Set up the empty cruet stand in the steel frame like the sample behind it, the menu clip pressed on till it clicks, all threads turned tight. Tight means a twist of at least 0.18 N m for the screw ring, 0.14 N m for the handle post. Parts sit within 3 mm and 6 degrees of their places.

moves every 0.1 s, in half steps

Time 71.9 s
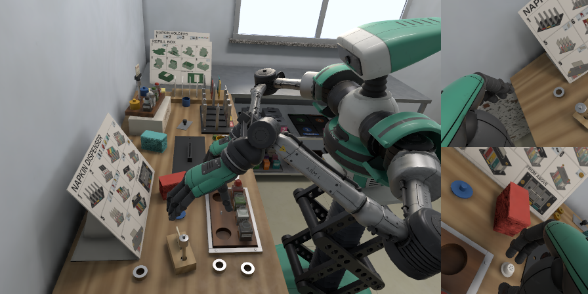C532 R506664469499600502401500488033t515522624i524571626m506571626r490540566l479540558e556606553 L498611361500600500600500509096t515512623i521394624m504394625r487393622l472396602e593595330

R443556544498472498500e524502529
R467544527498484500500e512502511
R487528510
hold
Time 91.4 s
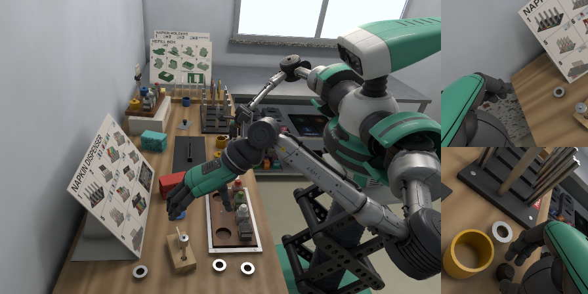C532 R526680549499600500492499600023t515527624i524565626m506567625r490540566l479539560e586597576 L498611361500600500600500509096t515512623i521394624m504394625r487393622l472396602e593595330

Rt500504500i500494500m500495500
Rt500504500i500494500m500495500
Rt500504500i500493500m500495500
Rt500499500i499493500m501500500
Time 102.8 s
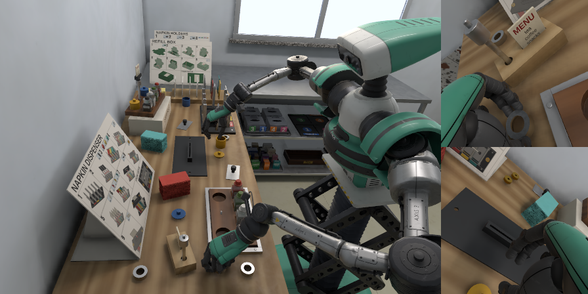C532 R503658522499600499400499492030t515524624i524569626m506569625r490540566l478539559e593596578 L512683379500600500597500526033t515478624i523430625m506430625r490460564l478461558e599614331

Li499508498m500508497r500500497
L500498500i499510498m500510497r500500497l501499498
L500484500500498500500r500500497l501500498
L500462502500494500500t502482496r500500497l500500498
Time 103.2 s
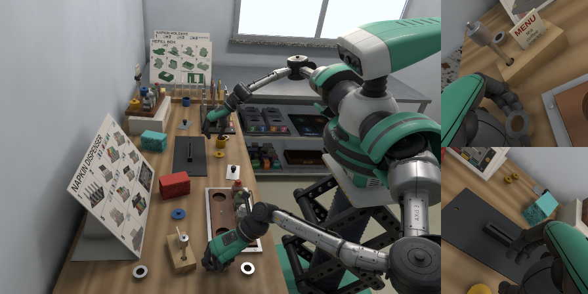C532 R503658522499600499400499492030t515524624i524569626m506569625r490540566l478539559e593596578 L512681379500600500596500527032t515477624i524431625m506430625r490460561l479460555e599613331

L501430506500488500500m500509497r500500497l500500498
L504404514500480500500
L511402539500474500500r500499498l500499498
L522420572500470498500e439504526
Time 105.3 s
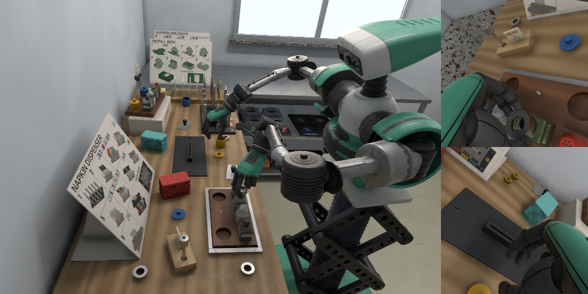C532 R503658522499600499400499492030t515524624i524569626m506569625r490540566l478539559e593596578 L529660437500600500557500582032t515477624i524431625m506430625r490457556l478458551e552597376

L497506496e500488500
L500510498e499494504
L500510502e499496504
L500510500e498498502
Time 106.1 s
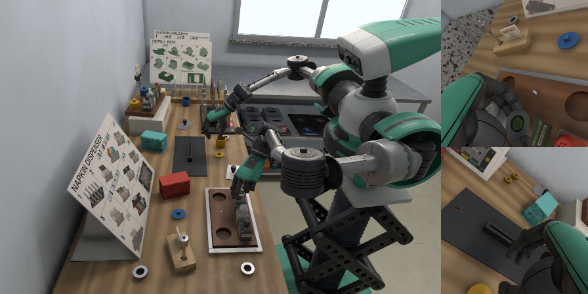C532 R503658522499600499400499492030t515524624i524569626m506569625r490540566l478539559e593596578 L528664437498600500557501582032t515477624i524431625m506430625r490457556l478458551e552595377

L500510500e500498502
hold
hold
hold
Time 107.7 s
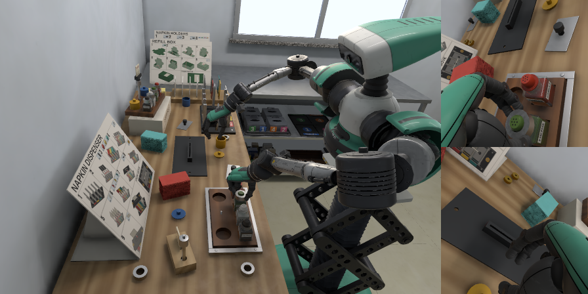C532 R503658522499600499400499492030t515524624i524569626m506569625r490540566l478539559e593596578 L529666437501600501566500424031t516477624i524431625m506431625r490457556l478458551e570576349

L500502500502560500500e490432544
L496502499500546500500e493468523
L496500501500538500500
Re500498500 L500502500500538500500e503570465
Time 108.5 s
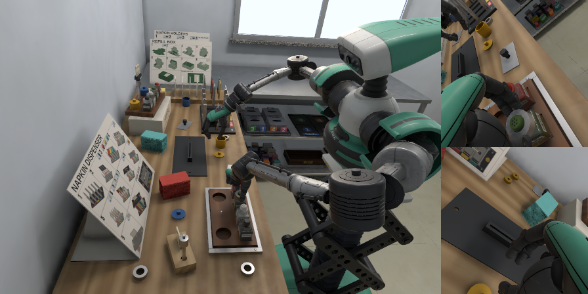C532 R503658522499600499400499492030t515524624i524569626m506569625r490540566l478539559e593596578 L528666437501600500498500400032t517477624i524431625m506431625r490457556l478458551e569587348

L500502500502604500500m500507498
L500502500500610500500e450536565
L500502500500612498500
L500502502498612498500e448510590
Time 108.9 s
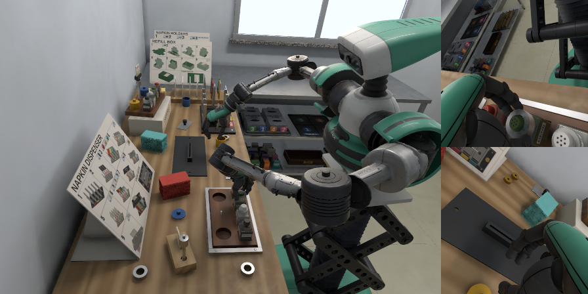C532 R503658522499600499400499492030t515524624i524569626m506569625r490540566l478539559e593596578 L528666437501600500429501430031t517477624i524431626m506431625r490457556l478458551e560596359

L500502500498612498500
L500502500498612500500e460494594
L500502500498612500500e468484591
L500500500496612501500
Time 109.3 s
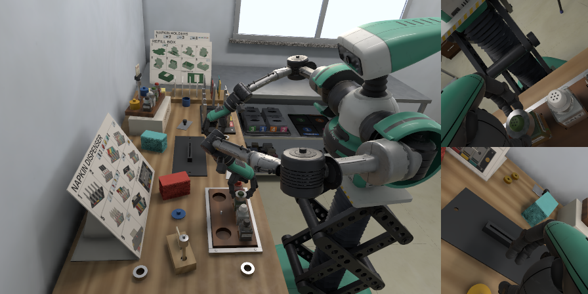C532 R503658522499600499400499492030t515524624i524569626m506569625r490540566l478539559e593596578 L528666437500600500400500491032t517477624i524431625m506431625r490457556l478458551e552595378

L500502500496612501500e484486573
L500502500496606501500t499485497i499508498m500506498
L500500500498572500500t500494499i500503499m500502499
L500502500498532500500t500501500i500499500m500499500
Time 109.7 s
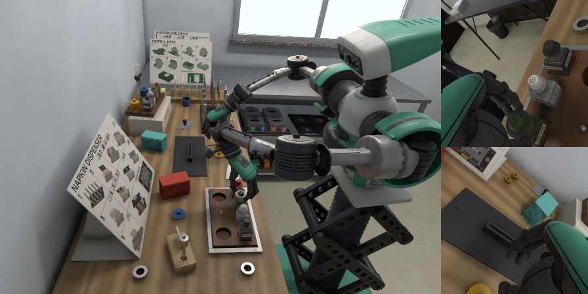C532 R503658522499600499400499492030t515524624i524569626m506569625r490540566l478539559e593596578 L528666437500600499418501558033t516478624i524430625m506430625r490457556l478458551e550593388

Li500499500m500499500
L500500498498498500500t500502500i500498500m500498500
L500500500498460500500t500502500i500498500m500498500e502502488
L500500500500418502500t500505500i500494500m500495500r500501501l500500501
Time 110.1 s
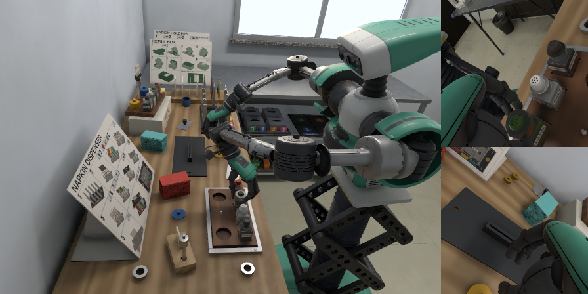C532 R503658522499600499400499492030t515524624i524569626m506569625r490540566l478539559e593596578 L528666437500600498414501551037t517480624i524428625m506428625r490457556l478458551e550593388

L500500500500392500500t499505500i500494500m500494500r500502504l500501503e511512444
L500498498502388500500r500501503l501503504
L500498498502388500500r500502506l500501504e523504420
L500498498502388500500r500501504l500501503
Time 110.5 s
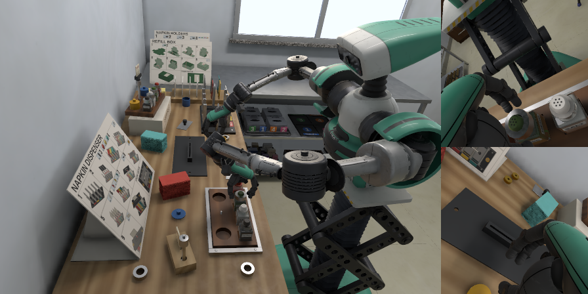C532 R503658522499600499400499492030t515524624i524569626m506569625r490540566l478539559e593596578 L528666437501600498406500467048t516485624i524422625m506422625r490459561l478460555e553596375

L500498500502388500500t499500500r500500504e538496410
L500498500502388500500r500500502l501500502
L500496500502388500500r500500502e551484412
L500498500502390500500r500500502l501500502
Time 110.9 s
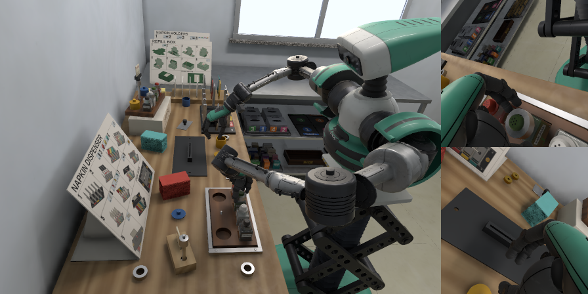C532 R503658522499600499400499492030t515524624i524569626m506569625r490540566l478539559e593596578 L528667437502600498448499414048t515485624i524422625m506422625r490459564l479461557e561594357

L500498500502392502500r500500502l500500502e550464437
L500498500502396502500r500501501e540444456
L502496500502414502500l500500501e524426485
L502498502502434502500
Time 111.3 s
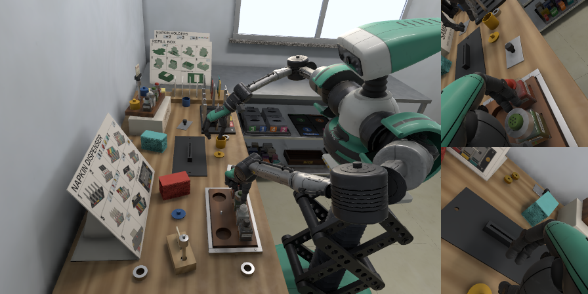C532 R503658522499600499400499492030t515524624i524569626m506569625r490540566l478539559e593596578 L528666437502600500522500402048t515485624i524422625m506422625r490460566l479461559e569584349

L500496502502448502500
L504502499502452500500e502460512
Re500504500 L502498500500452498500e507498493
L502500502500444498500e512552470
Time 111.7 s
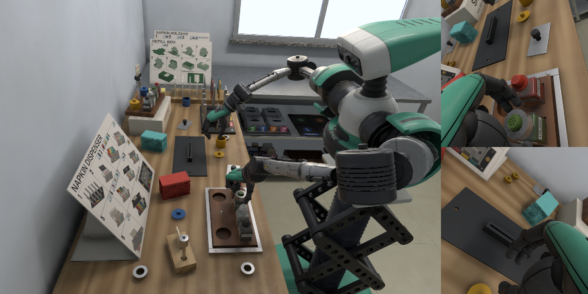C532 R503658522499600499400499492030t515524624i524569626m506569625r490540566l478539559e593596578 L529666437502600501554500416048t515485624i524422625m506422625r490460566l479461559e570575350

L500498500500434502500e514584466
L498498498500424502500e509592475
L498498498500410502500
L498498500500398500500
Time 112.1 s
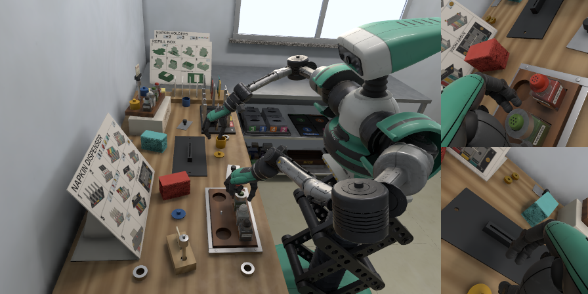C532 R503658522499600499400499492030t515524624i524569626m506569625r490540566l478539559e593596578 L528666437501600502591500459048t515485624i524422625m506422625r490460566l479461559e570591346

L498498502500390502500e448536560
L498500500500388500500t500497500i500503500m500503500
L500500500498388500500t500496500i500502500m500501500e440534591
L502502500498390498500t501490499i499505499m500504499r500499498l500500498
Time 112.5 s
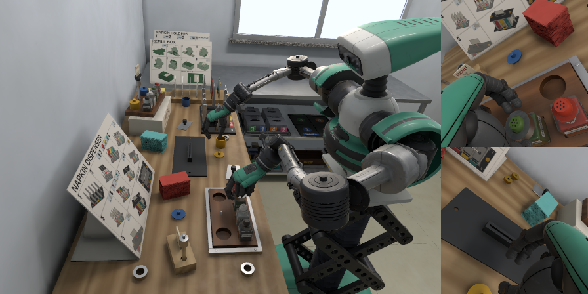C532 R503658522499600499400499492030t515524624i524569626m506569625r490540566l478539559e593596578 L528666437498600502593501536043t515482624i524424625m506423625r490460566l479461559e560599359

L502500502498390498500t500498500i500502500m500501500r500499500l501500500e453514597
L502500500498396498500t500501500r500500501l500500501e458478594
L500498500496432501500t500504500i500499500
L502500500t500502500e490486528
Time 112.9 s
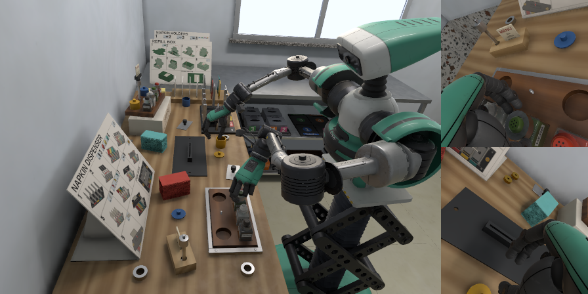C532 R503658522499600499400499492030t515524624i524569626m506569625r490540566l478539559e593596578 L528666437497600500558501582042t515481624i524425625m506424625r490460566l478461560e552599376

hold
L502498498500500498500
hold
L500500500t500497500i500502500m500502500
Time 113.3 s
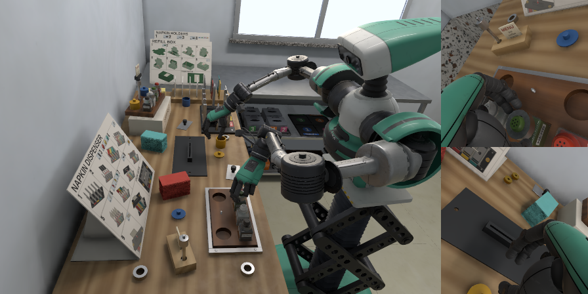C532 R503658522499600499400499492030t515524624i524569626m506569625r490540566l478539559e593596578 L528666437498600500558501582042t515482624i524425625m506425625r490460566l478461560e552598377

L500500502t500495500i500504500m500505500e499492504
L502500502500502500500t500495500e498484502
L502498500497502496500t500499500i500504500m500505500e497480506
L500498500497502494500t500501500i500504500m500499500e497484506
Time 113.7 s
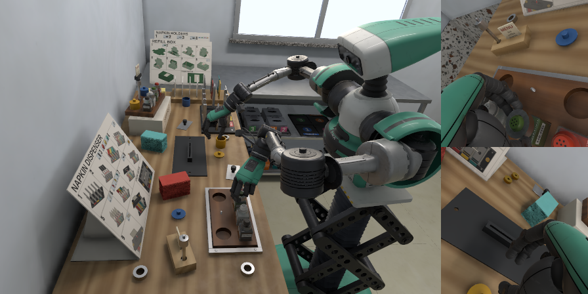C532 R503658522499600499400499492030t515524624i524569626m506569625r490540566l478539559e593596578 L528666437499600500558501581035t515479624i524429625m506429625r490460566l478461560e552595377

Lt500495499i500501500m500501499r500500499e499490504
L500500502500508498500t501487497i500502499m500504498r500500497l501500498
L502500500500542500500t501482496i499505499m500508498
L502500500500580500500t501488498i499505499m500506499r500500497l501500497e517468447
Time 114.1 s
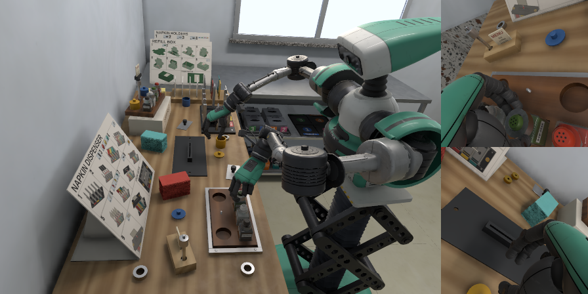C532 R503658522499600499400499492030t515524624i524569626m506569625r490540566l478539559e593596578 L528666437500600499573500568033t516476624i524429625m506429625r490460564l479461558e552593376

L502498498502602500500i499506499m500507499r500500497
L500500498502610498500t501487498i499507499m500508498r500500497l501500497
L500500500502612500500t500484496i499508498r500500497
L502500500502610500500t500482495m500508497r500500497l500500498
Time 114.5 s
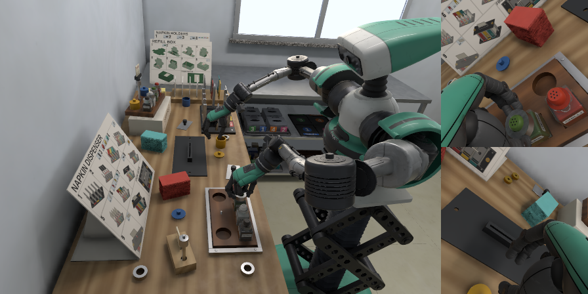C532 R503658522499600499400499492030t515524624i524569626m506569625r490540566l478539559e593596578 L528666437501600499600499507032t516477624i523430625m506430625r490460560l480461555e560587360

L502500500502610500500l500500498e557478428
L500500500502608500500r500499498l500500498
L500500500502596500500t501483496r500499498l500499498e532460471
L502500498502580498500
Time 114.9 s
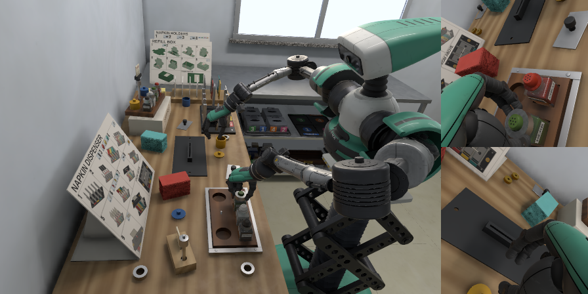C532 R503658522499600499400499492030t515524624i524569626m506569625r490540566l478539559e593596578 L529666437501600498573498432032t516476624i523429625m506429625r491459557l479460552e569581349

L502500500502572498500
L498500500502562500500r499499499l500499499
L496498499502552502500e497492508
L496498501502546500500e500540486
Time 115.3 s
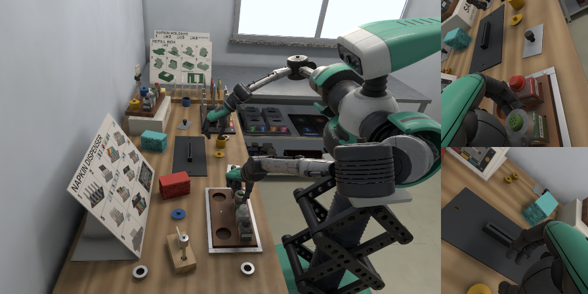C532 R503658522499600499400499492030t515524624i524569626m506569625r490540566l478539559e593596578 L528666437500600499540499408032t516477624i523430625m506429625r490459556l478459551e569573351

L500500500502546500500t500483496r500498499l500499499e503570475
L500500500500554500500e501584480
L500500500500574500500e493592493
L500498500500592500500
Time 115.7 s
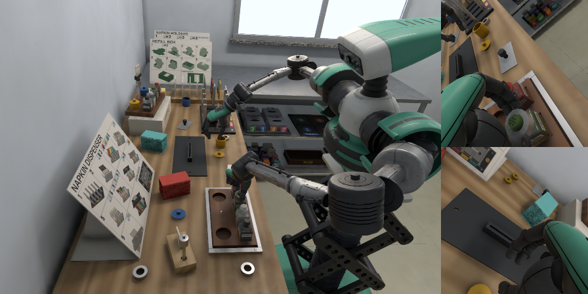C532 R503658522499600499400499492030t515524624i524569626m506569625r490540566l478539559e593596578 L528667437501600499496499400032t516477624i523430625m506429625r490457556l478458550e569589348

L500500500502604500500
L500498502502610500500e451530567
L500500502500612498500
L500498502500612500500e448508590
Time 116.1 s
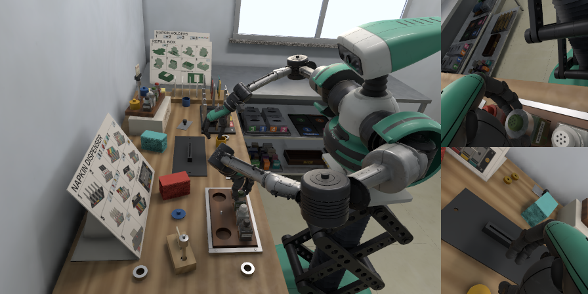C532 R503658522499600499400499492030t515524624i524569626m506569625r490540566l478539559e593596578 L528666437501600500435500424032t516477624i523430625m506429625r490457556l478458550e560597360

L502502502500612500500
L500500502498612500500e460492594
L500500500498612500500e466482593
L500500500496612503500
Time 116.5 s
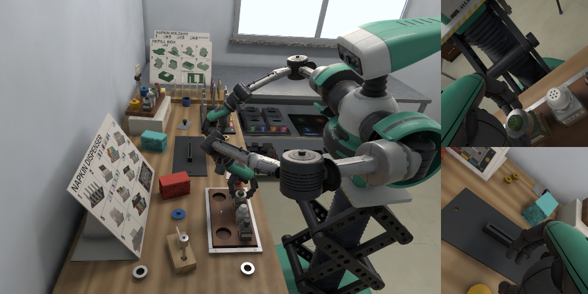C532 R503658522499600499400499492030t515524624i524569626m506569625r490540566l478539559e593596578 L528667437501600501400501503032t516477624i523430625m506429625r490457556l478458550e552597378

L500500500498612502500e483482571
L500498500498604502500t500487497i500506499m500506498
L500498498496570501500t500496500i500502500m500502500
L500500498496530503500t500501500i500499500m500499500
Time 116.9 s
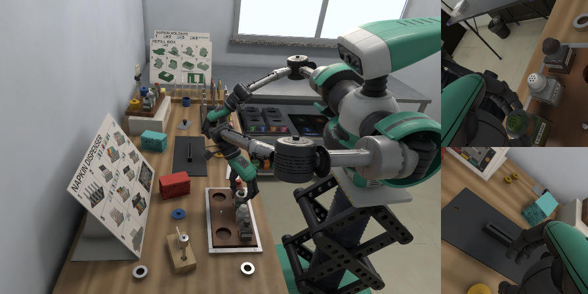C532 R503658522499600499400499492030t515524624i524569626m506569625r490540566l478539559e593596578 L529666437502600500419501558034t516478624i524429625m506429625r490457556l478458550e550594388

Lt500501500i499499500m500499500
L500500498498494502500t500501500i500498500m500498500
L500500500498456500500t500502500i500498500m500498500e502504486
L500500500498414500500t500506500i500494500m500495500r500501501l500501501
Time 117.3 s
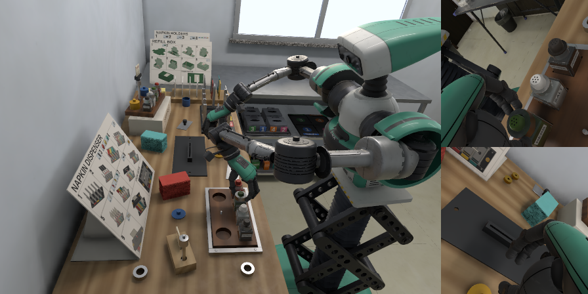C532 R503658522499600499400499492030t515524624i524569626m506569625r490540566l478539559e593596578 L529666437501600500413501549038t516480625i524427625m506427625r490457556l478458550e550594388

L498500498500392500500t499506500i500495500r500501502l501503503e511512444
L498498498500388500500t499504500r500502506l500501504
L500498498500388500500m500498500r500501504l501502504e525504418
L502500498500388500500r500501506l501501505
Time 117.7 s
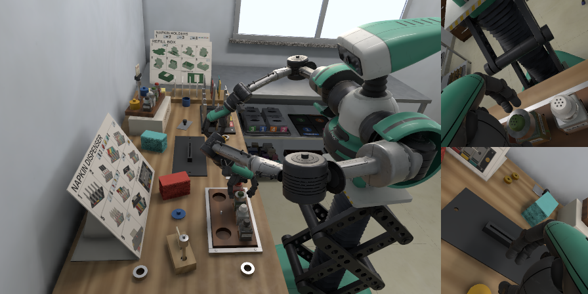C532 R503658522499600499400499492030t515524624i524569626m506569625r490540566l478539559e593596578 L528667437501600499406500465048t515485624i524422625m506422625r490459561l478461555e553597374

L500500498500388500500r500501505e540494408
L500498498500388502500l500499503
L500498498500388502500r500500502l500500502
L502498500502390502500e554476422
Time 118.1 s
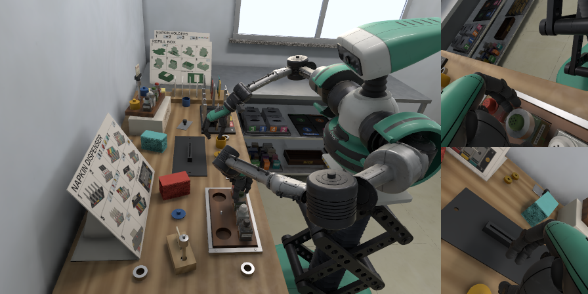C532 R503658522499600499400499492030t515524624i524569626m506569625r490540566l478539559e593596578 L528667437501600498458499409048t515485624i524422625m506421625r490460566l479461559e562595356

L502498500502398500500
L500498500502406502500e535444463
L500498500500416502500
L502498500500430502500e510426503
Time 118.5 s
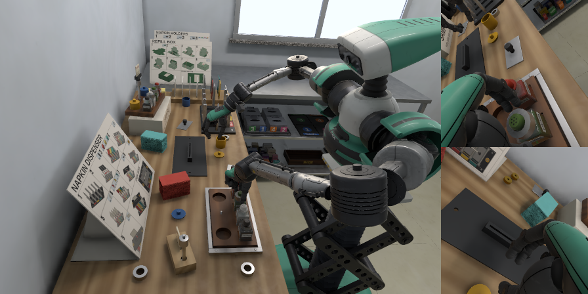C532 R503658522499600499400499492030t515524624i524569626m506569625r490540566l478539559e593596578 L528667437501600499515499401048t515485624i524422625m506421625r490460566l479461559e569585348

L504500499500442500500e505444507
L502500500500446500500e508480497
L502500502500442500500e510526483
L502500502500432500500e512566472
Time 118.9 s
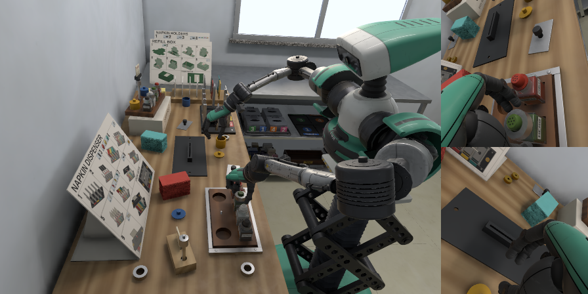C532 R503658522499600499400499492030t515524624i524569626m506569625r490540566l478539559e593597579 L529667437501600499553498415048t515485624i524422625m506421625r490460566l479461559e570580348

L500498500500422502500
L498498498500410502500
L496498503498398502500
L496498503498390502500
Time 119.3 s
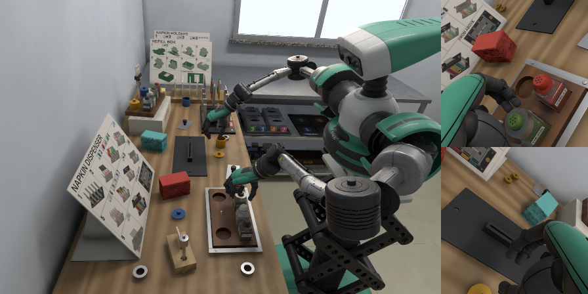C532 R503658522499600499400499492030t515524624i524569626m506569625r490540566l478539559e593596578 L529667437501600500596499472048t515485624i524422625m506421625r490460566l479461559e568592348

L498498502498388502500t500499500i500501500m500501500e442532575
L500500500498390500500t500498500
L500500500498390498500t500492499i500503500m500503499r500500499l500499499e448534592
L502502500498388498500t500497500m500503500r499500500l500499500e454522595
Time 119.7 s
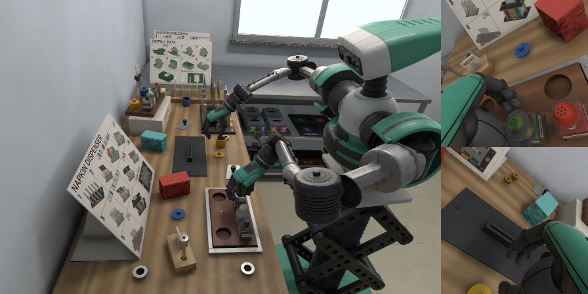C532 R503658522499600499400499492030t515524624i524569626m506569625r490540566l478539559e593596578 L528666437501600501588499548042t515481624i524424625m506424625r490460565l479461559e558599364

L502502502496390499500t500495499i500503500m500503500e457486599
L502498502496420499500t500502500i500500501m500500501r500500501l500500501e472472573
L502498500496462499500m500500501
Li500499500
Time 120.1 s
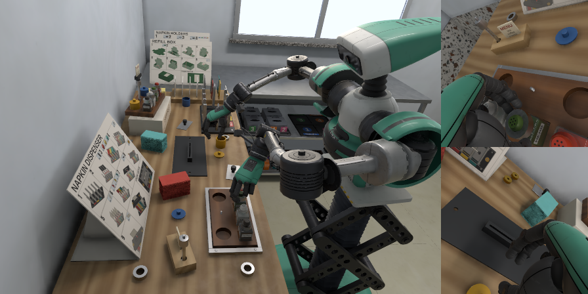C532 R503658522499600499400499492030t515524624i524569626m506569625r490540566l478539559e593596578 L528666437500600499557500582042t515481624i524425626m507425626r490460566l478461560e552597377

hold
Lt500499500i500503499m500502499
L500500500500502500500t500496500i500505500m500506499e498490502
L500500500500504500500e498482502
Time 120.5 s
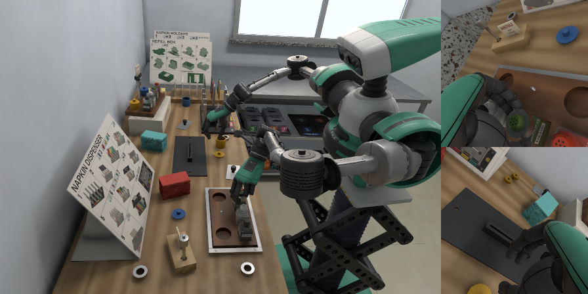C532 R503658522499600499400499492030t515524624i524569626m506569625r490540566l478539559e593596578 L528667437501600499558500582036t515479624i524428625m507428625r490460566l478461560e552596378

Lt500496500i500504500m500505500e498480502
Lt500501500i500505500m500499500
Lt500498500i500502500m500501500e500490500
Lt501481496i499509498m499509497r500500498l501500498
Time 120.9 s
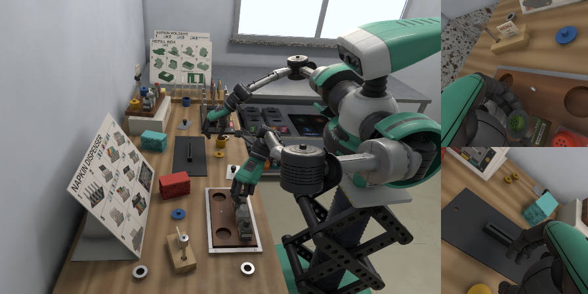C532 R503658522499600499400499492030t515524624i524569626m506569625r490540566l478539559e593596578 L528666437501600499559500581035t515480624i524430626m506429625r490460566l478461560e552594378

L500498500500528500500t503469491i498514496m499514495r500500497
L500500500500566500500t502472491r500500497l501500497e513470460
L502500498500592500500t502472491i498516495m500514495r500500497
L502500498502602500500t502471491m500515495r500500497l501500498
